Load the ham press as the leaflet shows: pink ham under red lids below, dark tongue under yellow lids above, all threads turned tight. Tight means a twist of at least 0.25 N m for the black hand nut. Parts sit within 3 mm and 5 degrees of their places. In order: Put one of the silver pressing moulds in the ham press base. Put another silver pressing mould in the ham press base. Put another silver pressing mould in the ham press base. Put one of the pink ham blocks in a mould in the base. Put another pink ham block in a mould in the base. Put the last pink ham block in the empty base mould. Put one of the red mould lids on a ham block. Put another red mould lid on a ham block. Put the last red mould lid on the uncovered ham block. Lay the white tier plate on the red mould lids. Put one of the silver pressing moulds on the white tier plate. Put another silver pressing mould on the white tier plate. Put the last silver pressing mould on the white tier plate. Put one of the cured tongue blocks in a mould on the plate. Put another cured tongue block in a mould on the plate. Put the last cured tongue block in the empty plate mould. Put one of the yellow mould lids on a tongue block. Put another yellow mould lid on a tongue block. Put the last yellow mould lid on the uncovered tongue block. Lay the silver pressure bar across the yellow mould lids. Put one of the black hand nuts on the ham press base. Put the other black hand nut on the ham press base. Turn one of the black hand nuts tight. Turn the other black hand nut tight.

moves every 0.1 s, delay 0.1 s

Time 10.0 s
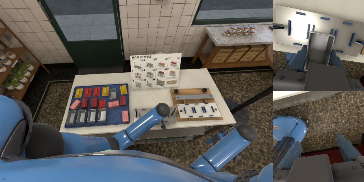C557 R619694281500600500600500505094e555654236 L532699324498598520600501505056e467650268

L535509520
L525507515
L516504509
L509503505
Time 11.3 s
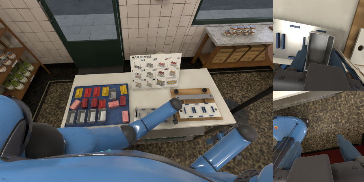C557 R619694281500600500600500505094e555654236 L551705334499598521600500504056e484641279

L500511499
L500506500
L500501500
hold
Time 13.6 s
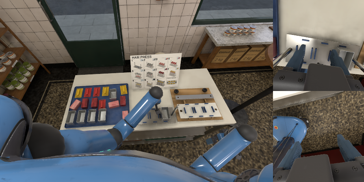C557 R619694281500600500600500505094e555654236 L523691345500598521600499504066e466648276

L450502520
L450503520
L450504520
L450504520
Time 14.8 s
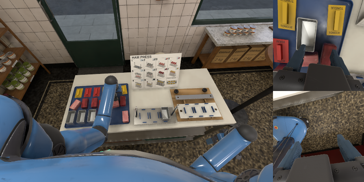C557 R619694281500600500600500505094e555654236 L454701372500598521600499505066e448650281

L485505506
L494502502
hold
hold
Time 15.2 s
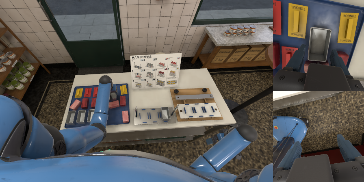C557 R619694281500600500600500505094e555654236 L447704375499598521600500505066e446649283

L500503502500497500500
L500508504500495500500
L500512505
L501515504500498500500
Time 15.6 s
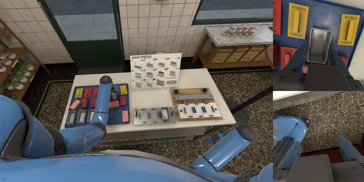C557 R619694281500600500600500505094e555654236 L447706376498598521600500509066e446648284

L500514503
L500512502
L500507501
hold
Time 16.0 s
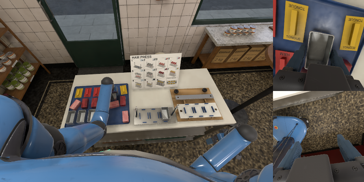C557 R619694281500600500600500505094e555654236 L447712378498598521599500510066e446648286

hold
L500499500500500500479
hold
hold
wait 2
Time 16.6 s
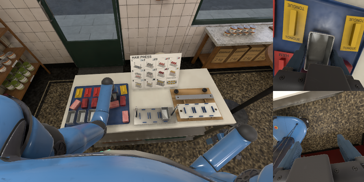C557 R619694281500600500600500505094e555654236 L447713378498598521599500510059e446648286

hold
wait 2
L500489500
L501477500501500500500
L505467500502501500500
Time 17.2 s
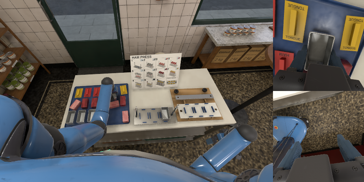C557 R619694281500600500600500505094e555654236 L447711378498598521599500510056e446648286

L511462498503501500500
L522466492
L533474486501501500500
L542483482499501500500
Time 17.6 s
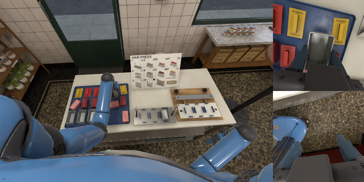C557 R619694281500600500600500505094e555654236 L452696376498597524600499509056e448649283

L546490479497501500500
L548495478497501500500
L549499478497501500500
L549502477497501500500
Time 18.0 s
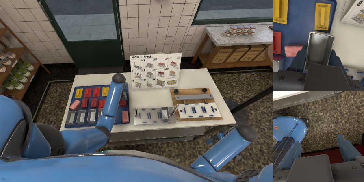C557 R619694281500600500600500505094e555654236 L472690368498598522600500508056e452650279

L549504477497501501500
L548506477498501501500
L547507477499501500500
L547509476499501500500
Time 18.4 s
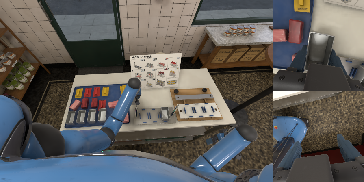C557 R619694281500600500600500505094e555654236 L494692357496598518600502507056e458650278

L546510475500501500500
L544511473502501499500
L542513471503501498500
L538514471502501498500
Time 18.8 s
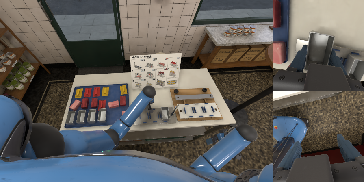C557 R619694281500600500600500505094e555654236 L514697346496598519600503505056e464649275

L533513473501501498500
L523510480
L515507487
L508504493
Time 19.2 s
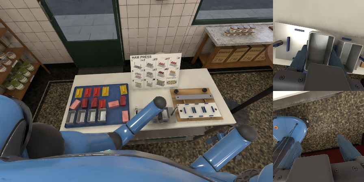C557 R619694281500600500600500505094e555654236 L528703335499598521600501504056e467649272

L504502496
hold
hold
hold
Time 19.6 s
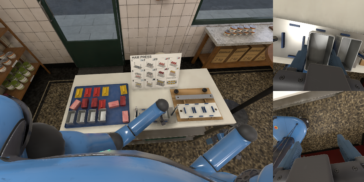C557 R619694281500600500600500505094e555654236 L531704332499598521600500504056e468649271

hold
L500505500
L500511500
L499512500
L499510500
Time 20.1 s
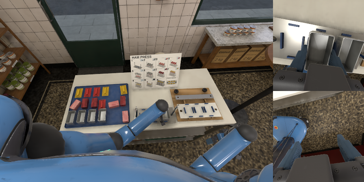C557 R619694281500600500600500505094e555654236 L531707332499598521600500504056e468649271

L500505500
L500501500
hold
hold
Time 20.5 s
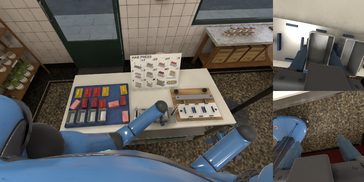C557 R619694281500600500600500505094e555654236 L531710333499598521600500504056e468649272

L500500500500500500510
hold
hold
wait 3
L500495500
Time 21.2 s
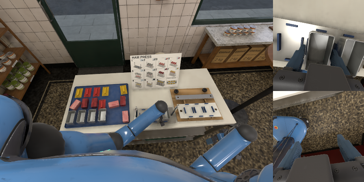C557 R619694281500600500600500505094e555654236 L531710333499598521600500504066e468649272

L500485500
L497477498
L493473495
L484474489
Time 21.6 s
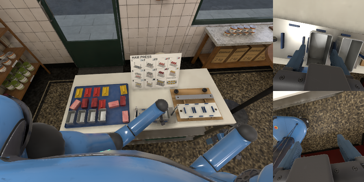C557 R619694281500600500600500505094e555654236 L531704332499598521600500504066e468649271

L473476482499499501500
L463482479498499500500
L457489479
L454495481500500499500
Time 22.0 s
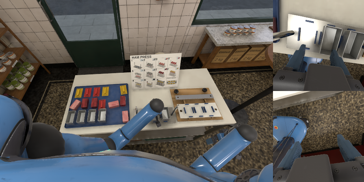C557 R619694281500600500600500505094e555654236 L522694327499598520600500505066e459652265

L452500485500500499500
L451503489501499499500
L451505492501499499500
L451506496
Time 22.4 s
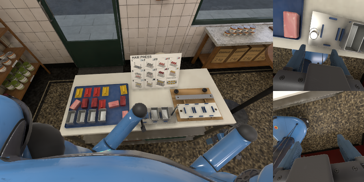C557 R619694281500600500600500505094e555654236 L499693319502598520600497505066e443654251

L450507500
L450507503
L451506507499499501500
L451506510497499502500
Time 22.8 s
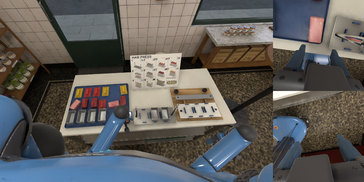C557 R619694281500600500600500505094e555654236 L479695318503598520600496505066e437652238

L451507512497499503500
L451507513497499502500
L452508514496500502500
L453509514496500502500
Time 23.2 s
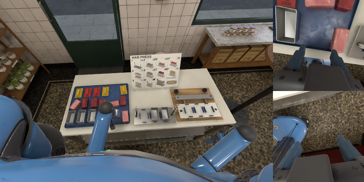C557 R619694281500600500600500505094e555654236 L454698323501599515600498507066e443652235

L455510514497499501500
L463510512498499501500
L474508508499500501500
L485505505
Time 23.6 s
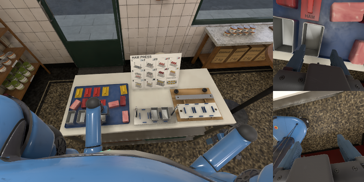C557 R619694281500600500600500505094e555654236 L435703328500599511600499508066e447653243

hold
hold
hold
hold
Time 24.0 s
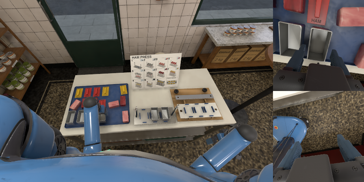C557 R619694281500600500600500505094e555654236 L432704330499599510600500507066e447653245

L500509503
L499517506
L499519505
L500517502
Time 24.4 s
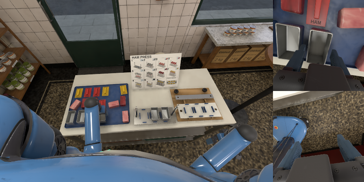C557 R619694281500600500600500505094e555654236 L431708331499599510600500507066e447653247

L500510501
hold
hold
L500499499500500500479
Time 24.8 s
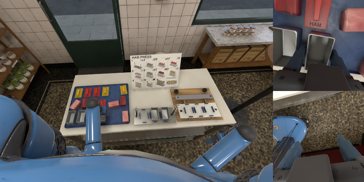C557 R619694281500600500600500505094e555654236 L431713332499599510600500507066e447653247

hold
L500500500
hold
hold
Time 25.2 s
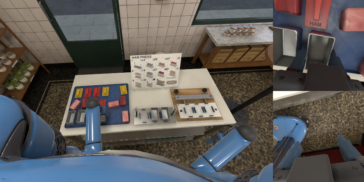C557 R619694281500600500600500505094e555654236 L431713332499599510600500507056e447653247

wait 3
L501489500
L503477499
L512468495
L523464490
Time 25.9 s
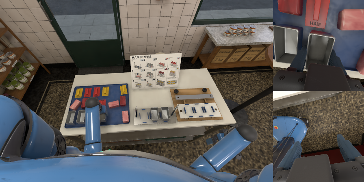C557 R619694281500600500600500505094e555654236 L432708331499599511600500507056e447653246

L534468486
L543474483
L547480481
L549485481501500499500
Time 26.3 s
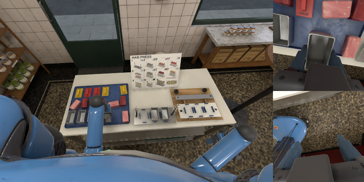C557 R619694281500600500600500505094e555654236 L446694326499599511600501507056e445653241

L550487480500501499500
L550488480
L550489482
L552490485
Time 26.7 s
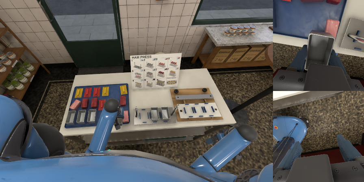C557 R619694281500600500600500505094e555654236 L468688317498599511600501507056e440652240

L554492488500501499500
L554494491500501498500
L555495497500501498500
L553497504500501498500
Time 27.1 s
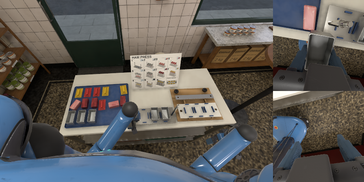C557 R619694281500600500600500505094e555654236 L491684311499599512600500506056e441653249

L545501514
L534506523
L522514531500500500500
L511522536500500501500
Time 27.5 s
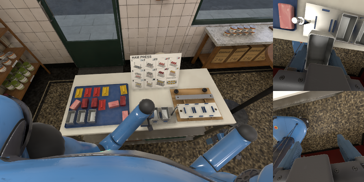C557 R619694281500600500600500505094e555654236 L510685317501599511600499505056e453653261

L502530532
L497535524500500500500
L496530514
L496520506
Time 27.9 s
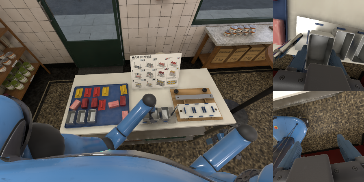C557 R619694281500600500600500505094e555654236 L513698330499599510600500505056e458652267

L497512502500501500500
L499507500
L500502500
hold
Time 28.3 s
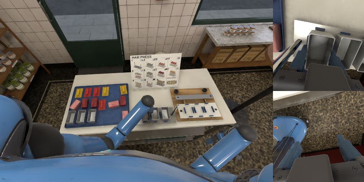C557 R619694281500600500600500505094e555654236 L512704332500599510600500504056e458652267

hold
L498505500
L496511499
L497512499
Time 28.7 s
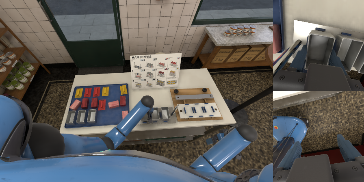C557 R619694281500600500600500505094e555654236 L511706332499599510600500504056e458652267

L499510500
L500506500
hold
hold
L500499500
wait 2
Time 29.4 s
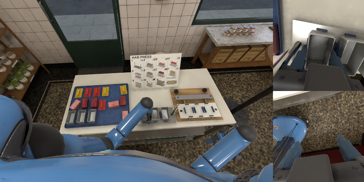C557 R619694281500600500600500505094e555654236 L511710332500599510600500504056e457652267

hold
L500500500500500500510
hold
hold
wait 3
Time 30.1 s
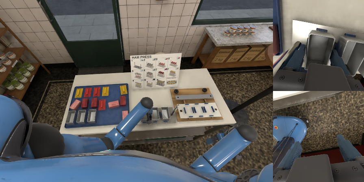C557 R619694281500600500600500505094e555654236 L511710332500599510600500504066e457652267

L500496500
L500487500
L501477498
L504469493500499500500
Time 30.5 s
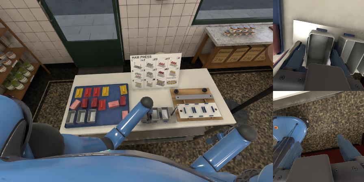C557 R619694281500600500600500505094e555654236 L511707332500599510600500504066e457652267

L507467486
L506471478501499500500
L500478472500499500492
L488486470498499501500
